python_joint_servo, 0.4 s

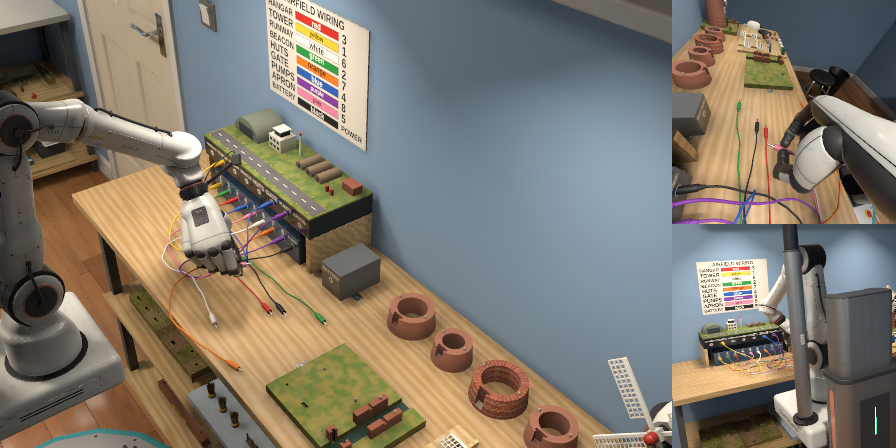R joints -9 1 125 -62 81 131, 494 -52 78, 32 -12 -94, -47 -88 -5, 0, tips 24 52 155, 27 77 157, 9 64 89, -15 61 80, -31 60 72. Torso joints 408. Base. Camera -134 -1266 1181, 48 65 -59, 80 -60 0
arm.servo_j([-0.163, 0.026, 2.177, -1.085, 1.407, 2.287])
arm.gripper.move(0.000)
arm.move_thumb(0.024, 0.052, 0.155)
arm.move_index(0.027, 0.077, 0.157)
arm.move_middle(0.009, 0.064, 0.089)
arm.move_ring(-0.015, 0.061, 0.080)
arm.move_little(-0.031, 0.060, 0.072)
torso.move(0.408)
base.move(0.000, 0.000, 0.000)

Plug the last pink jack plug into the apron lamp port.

arm.servo_j([-0.125, -0.084, 2.263, -1.102, 1.176, 2.158])
arm.move_thumb(0.025, 0.061, 0.151)
arm.move_index(0.028, 0.067, 0.152)
arm.move_little(-0.030, 0.059, 0.073)
